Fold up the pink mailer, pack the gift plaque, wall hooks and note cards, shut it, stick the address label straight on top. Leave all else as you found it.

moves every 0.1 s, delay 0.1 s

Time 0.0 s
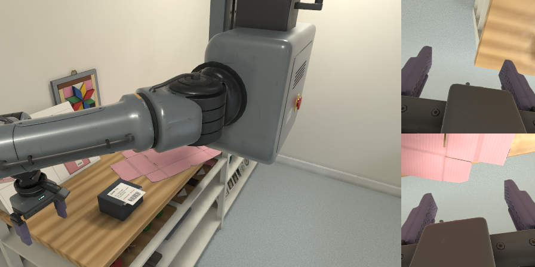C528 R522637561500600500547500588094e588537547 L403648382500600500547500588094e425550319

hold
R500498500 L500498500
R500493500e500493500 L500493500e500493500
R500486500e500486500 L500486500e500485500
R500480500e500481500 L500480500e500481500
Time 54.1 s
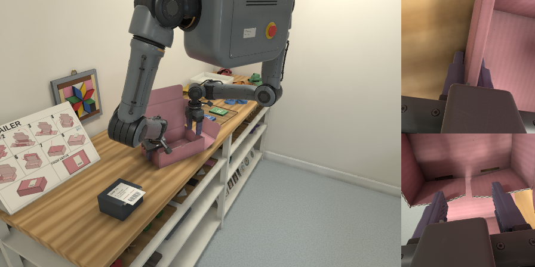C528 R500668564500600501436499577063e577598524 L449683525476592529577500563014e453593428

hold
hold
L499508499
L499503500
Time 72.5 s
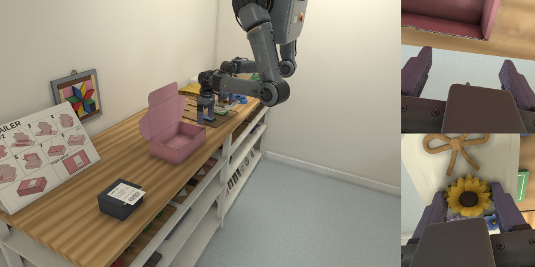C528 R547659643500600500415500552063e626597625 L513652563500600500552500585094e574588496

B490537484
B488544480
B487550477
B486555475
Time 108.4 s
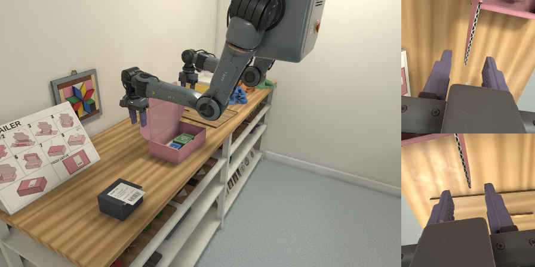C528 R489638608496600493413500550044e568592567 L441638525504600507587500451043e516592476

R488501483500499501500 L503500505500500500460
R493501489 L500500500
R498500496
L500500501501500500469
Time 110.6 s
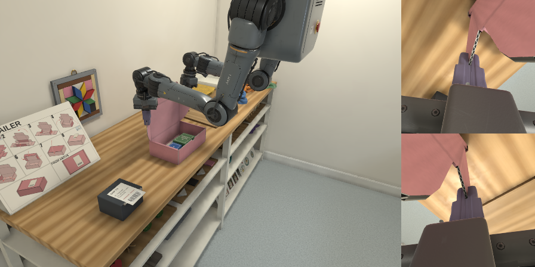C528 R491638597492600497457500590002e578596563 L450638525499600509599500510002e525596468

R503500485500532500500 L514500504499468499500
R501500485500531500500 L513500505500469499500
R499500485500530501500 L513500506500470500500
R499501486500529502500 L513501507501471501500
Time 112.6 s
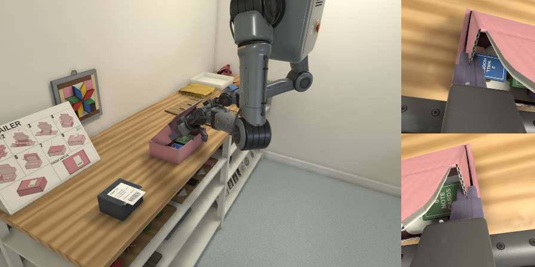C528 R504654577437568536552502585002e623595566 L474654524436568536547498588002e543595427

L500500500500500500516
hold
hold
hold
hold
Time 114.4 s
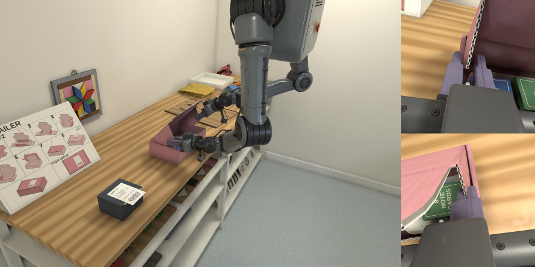C528 R504654577437568536552502586002e623595566 L472660525414513549549499587018e546598442

hold
L499500499500499501500
hold
L501500501500500500500
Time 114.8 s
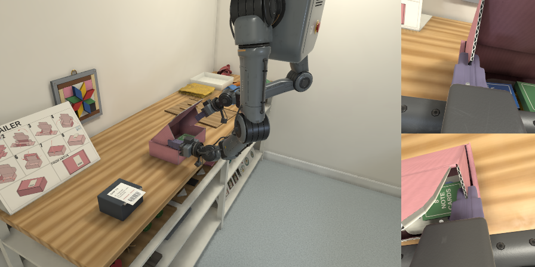C528 R504654577437568536552502586002e623595566 L472661525413506549549500587002e546598444

R500500499 L500500500
hold
hold
R500500500500499500524
hold
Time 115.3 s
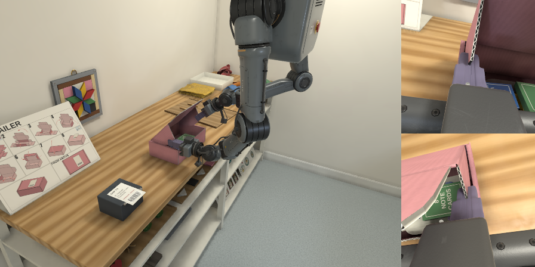C528 R504654577437568536552502586002e623595566 L472661525413506549549500587002e546598444

R500500500501499499500
R502497500501498499500
R512482499503495497500
R522465501506492495500
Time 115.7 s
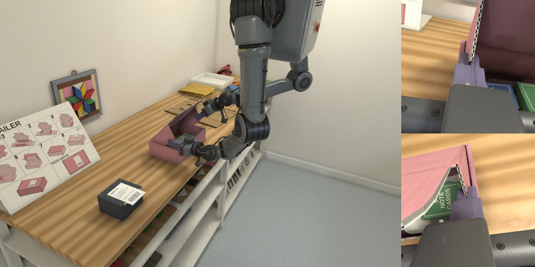C528 R504654577437568536550501587002e623595567 L472660525413506549549500587002e546598444

R521461508510485491500
R516465517513480487540
R510470519515477485537
R506474515516476485500
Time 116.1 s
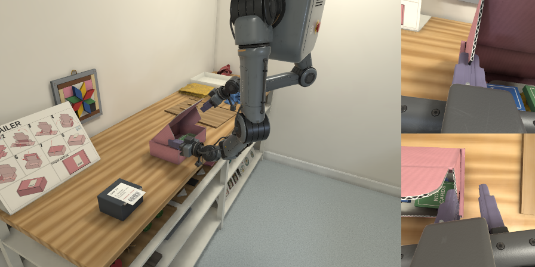C528 R513638582439572534525477594045e631589581 L472660525413505549549500587002e546598445

R500478511516476486500
R495481507514477486500
R492484504514476485500
R489486502514476485500
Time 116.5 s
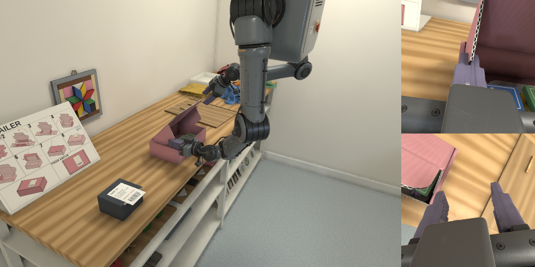C528 R512628586443577530484454587060e626586594 L472660525413505549550500587002e546598444

R487487500513476486500
R485487497513475486500
R483488493512475486500
R479489487511477486500
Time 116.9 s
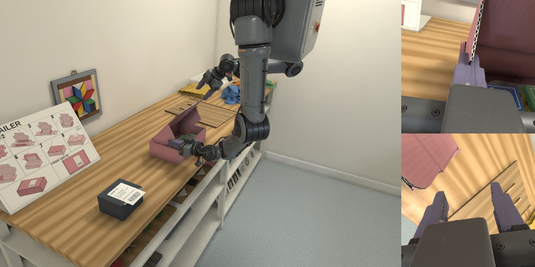C528 R507623586449581527448445565060e619586598 L472660525413505549549500587002e546598444

R475493472507484490500
R471495461504492494500
R471499454501497496500
R473500456499499498500
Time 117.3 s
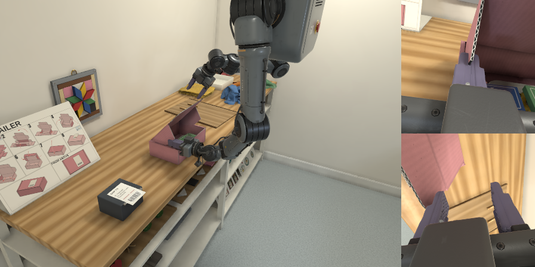C528 R495620572455586526425448542060e594588600 L472660525413505549549501587002e546598444

R485501471
R496500491
hold
R500500500
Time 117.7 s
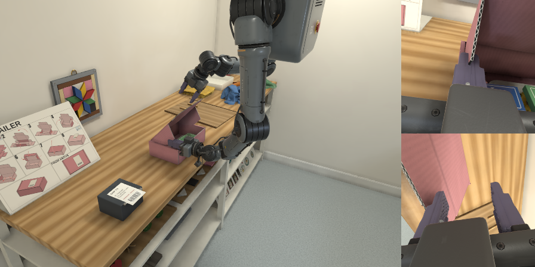C528 R490620562457586525424450542060e587588598 L472660525413505549549501587002e546598445

R500501499
R505503497498500498500
R510506494497500496500
R511510492497500496500
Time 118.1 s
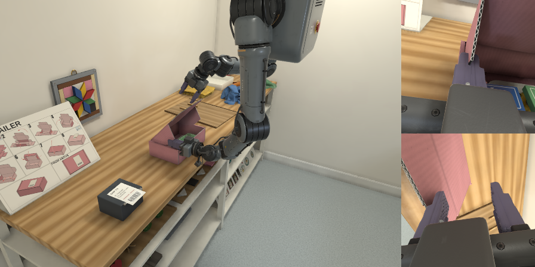C528 R491621561458588523423452543060e589590595 L472660525413505549549501587002e546598445

R510512494498500496500
R511516494497501495500
R511521494497500494500
R509526495497500494500
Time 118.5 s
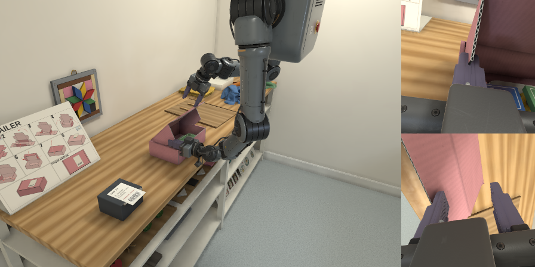C528 R496626558465591520421459545059e593593590 L472661525413504549549500587002e546598445

R506529497497500495500
R501530500498500496500
R496530503499500497500
R491527506499500498500
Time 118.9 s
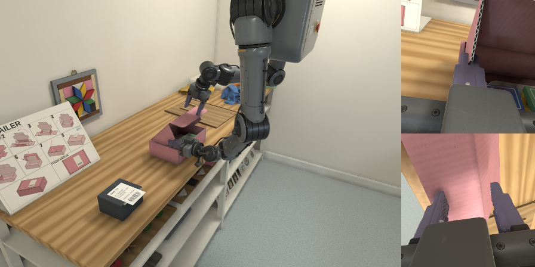C528 R497636557470594517418466546060e596595583 L472660525413504549549500587002e546598445

R487523508
R484517511502500502500
R481510513504500506500
R481503513505500509500
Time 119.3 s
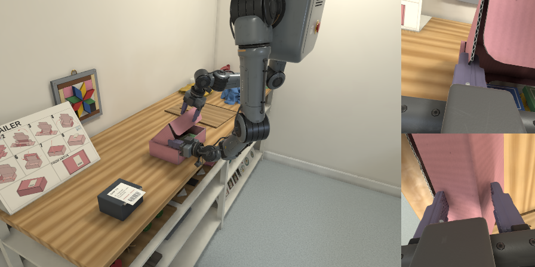C528 R491646561470594517418466546060e593596580 L472660525413505549549500587002e546598445

R481499513506500509500
R482495512505500508500
R484494510503500506500
R493499504498501496500
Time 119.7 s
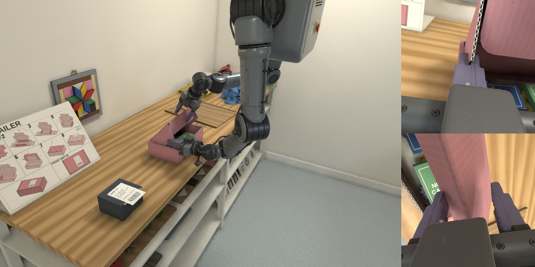C528 R483646565460589523423454543061e589594586 L471660525412506547547501588002e546598446

R502504499491501486500
R507508496488500481500
R510509494488500481500
R513506491492500488500
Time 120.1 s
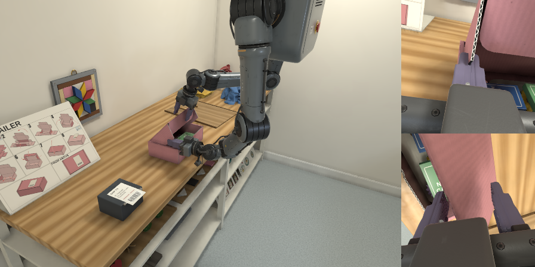C528 R484647565477596513416473547060e587597571 L472660525412506547547501588002e546598445

R515502490
R511501494
hold
hold
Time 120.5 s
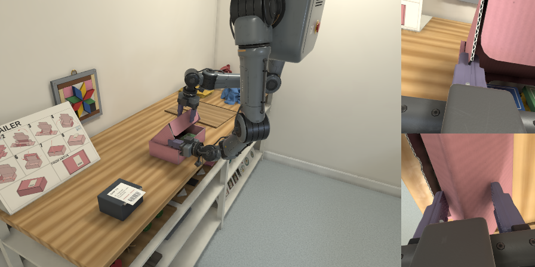C528 R490649562487599507414485549061e587598565 L472660525413505549549500587002e546598445

hold
L500500500500500499518
hold
hold
hold
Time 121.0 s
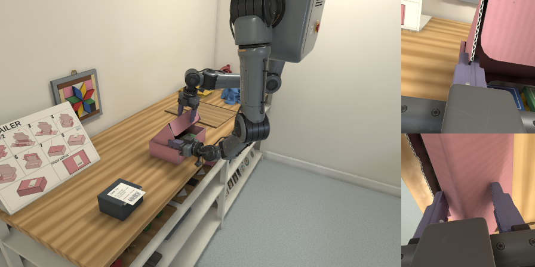C528 R490649562487599507414485549060e587598565 L472660525413505549549500587016e546598444

L500500500500500500500
hold
L509500494
L525499484
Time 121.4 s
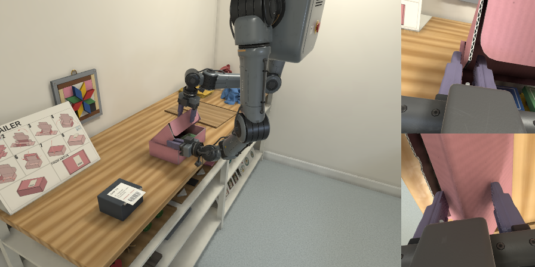C528 R490649562487599507414485549060e587598565 L473660524413505549549500587020e547598444

R501502500501500501500 L535498475500500499500e516494476
R502505499503500504500 L534496471499500499500
R503509498505500507500 L525492467498500497500
R505513496507500511500 L515488462497500495500
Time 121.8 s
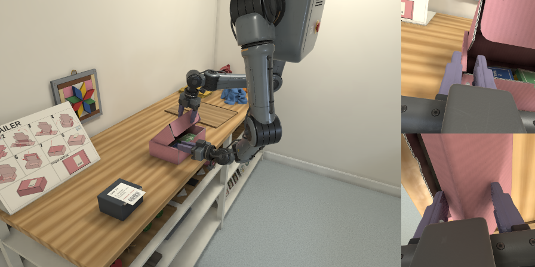C528 R491650561481598511415478548060e590597570 L488658513413509549549500587020e554594430

R506515495508500513500 L506485458496500494500
R506516496508500513500e510492538 L503484458496500493500
R505516496507500513500e502490535 L502487468496500494500
R505517496507500513500e493488532 L501494485
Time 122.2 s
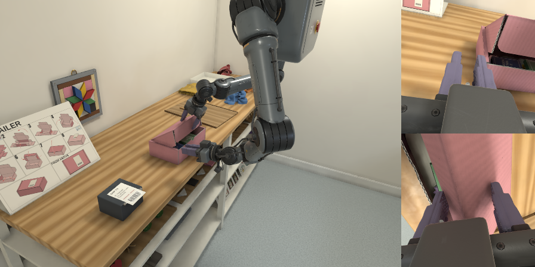C528 R493656560464591521421458545061e594595583 L491653497415520548549500587020e554587413

R505514498503499505500
R505508498495499492500
R504504497489500482500
R504503498487500477500
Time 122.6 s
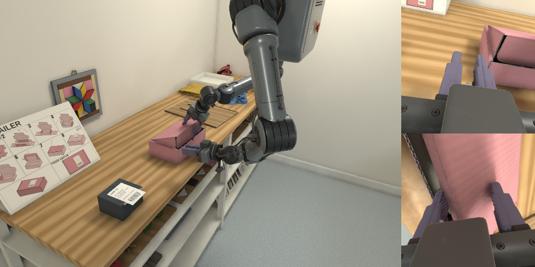C528 R495660558468593518419463546061e595595582 L491652495415521548549500587020e553585408

R505506499486500477500
R505509499486500478500
R505511499489500481500
R503512499492500485500
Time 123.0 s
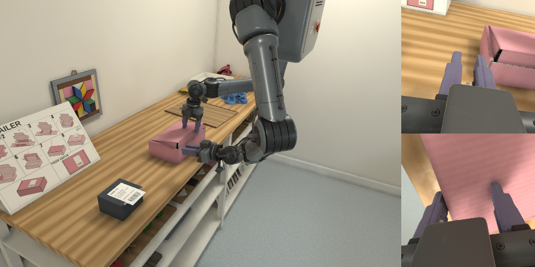C528 R496663558499600501413499549061e587598560 L491652495415521548549500587020e553585408

R503512499494501490500
R502511499 L500500500
R502508500499500498500
R502506500
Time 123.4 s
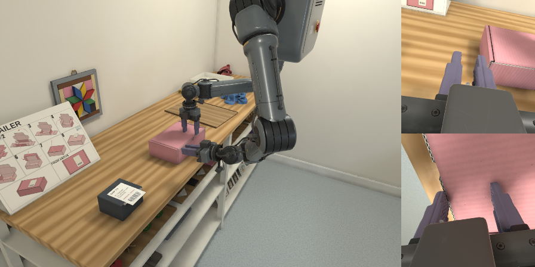C528 R497666558507600496413508549060e582597557 L491652495415521548549500587020e553585408

hold
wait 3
L501500499
hold
L500500499
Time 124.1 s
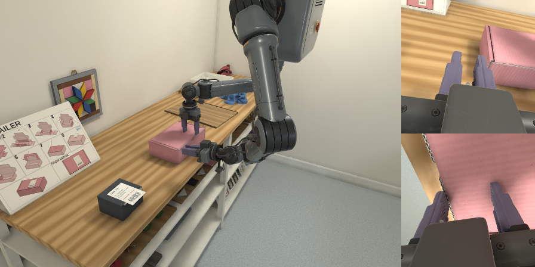C528 R497666558506600496413507549059e582597557 L491652495415521548549500587020e553585408

hold
hold
R502486500 L488499486490505504520
R502467503500499500460 L476498473480510509500
R499461513502497505460 L470496467476512511500
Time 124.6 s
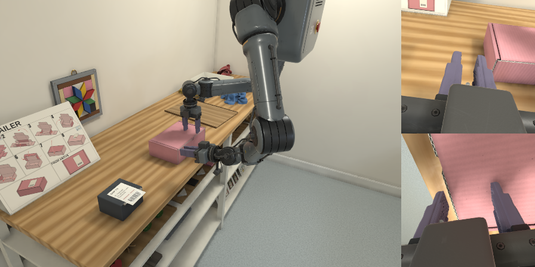C528 R497659558506600496413507549060e584597557 L486651489417524551555516582020e547581402

R502467529505495510460 L471498469476512510500
R504477541507494514500 L473500469477512510500e461475474
R503484545508493516500 L472500468477512510500e462474478
R503486547508492517460 L471500468476511510500e465473481
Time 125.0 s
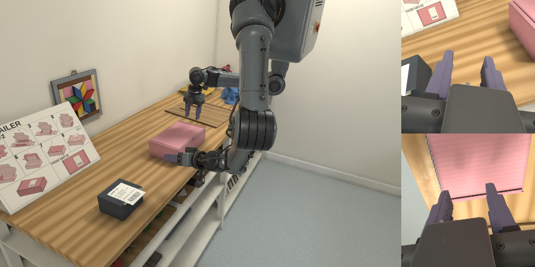C528 R498648574487599505410486540033e595598562 L474651474423532556563551558040e531570389

R503487545508492517467 L471502467476511510500
R503490536507493514500 L472502467477512510500
R502492526505495510500 L471502467477512510500
R500495514503498505500 L470502467476511510500
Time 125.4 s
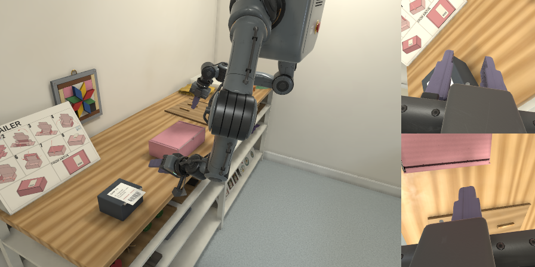C528 R499644589467594510411465530000e603598564 L463651461428541556562573527040e521561384

L471502467476511510500
L471502467477512510500
L472501468478512510500
L477501473481509508500
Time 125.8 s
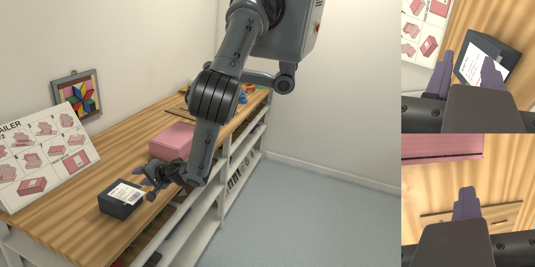C528 R498643591464593512412463528000e605598565 L449652444431551551550585483040e509548380

L485501481486506505500
L492501490493503503500
hold
hold
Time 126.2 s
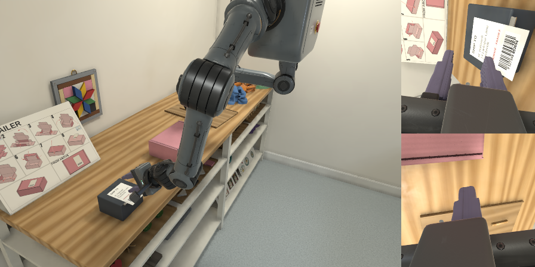C528 R498643591464593512412463528000e605598565 L445653438431555548545584469040e506545380

hold
hold
hold
L500500501
hold
L500500501
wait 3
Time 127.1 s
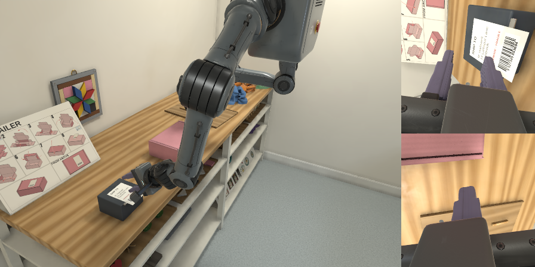C528 R498643591464593512412463528000e605598565 L445653439431555548545584469040e506545380

B499496505
B497486519
B495475536
B494469545
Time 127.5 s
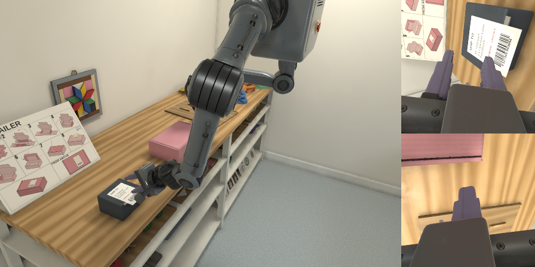C528 R497643591464593510410463523000e605598571 L452652436429555544547584471040e517545380

B494471542
R500500500 B496481528
hold
hold
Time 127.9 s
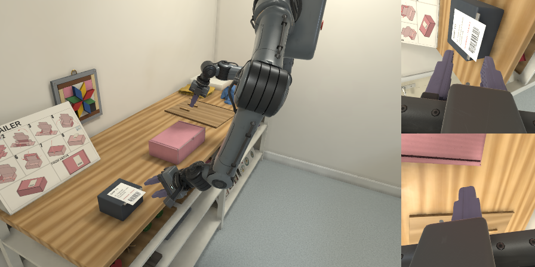C528 R496643591463593507408463515000e605598580 L465653432425555537549584476040e534545382

hold
hold
hold
hold
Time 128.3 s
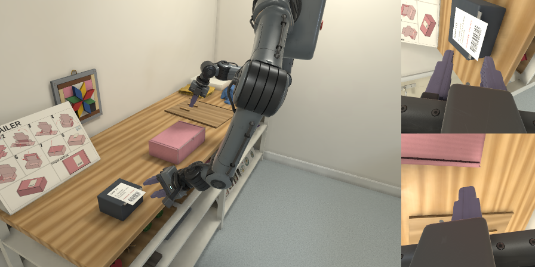C528 R495643590463593507409463515000e605598579 L464653432425555538549584476040e533545382

L494512503504500507496
L488523505508499515500
L488528508510499518500
L487526507509500517500
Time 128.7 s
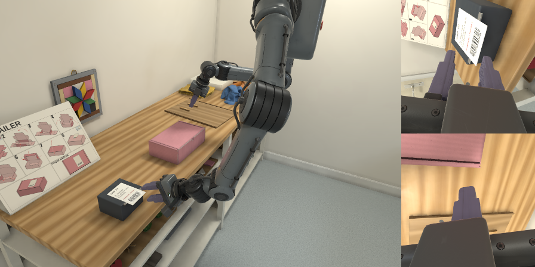C528 R496643590463593507408463515000e605598580 L460660433417536541533593484036e541565391

L486521508507500514500
L485515509505499510500
L484510509503499506500
L484505508502499503464
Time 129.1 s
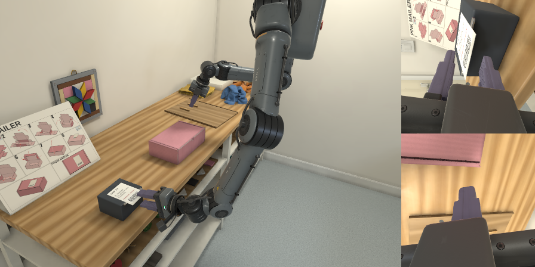C528 R496643591463593507409463515000e605598580 L453668437412519544517598492036e543583411

L490502505
L497501501500500500500
L500501499
hold
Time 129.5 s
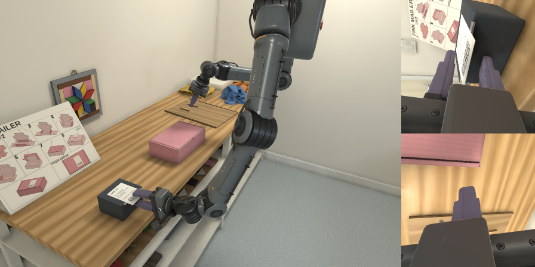C528 R496643590463593507409463515000e605598580 L451668438412518543516598492029e541585414

hold
hold
hold
hold
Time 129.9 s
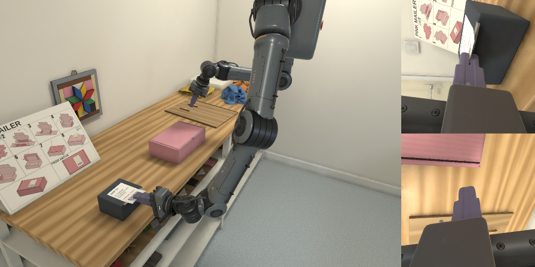C528 R495643590463593507409463515000e605598580 L450667438411516544514599493000e542585414

hold
hold
L502491499
L503475498
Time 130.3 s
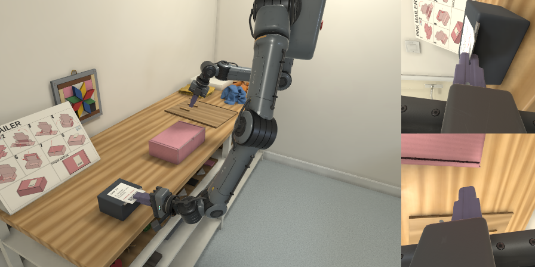C528 R495643591463593507409463515000e605598580 L450665438411516543514599493000e542583411

L506460498
L510455503
L514463520
L517477536
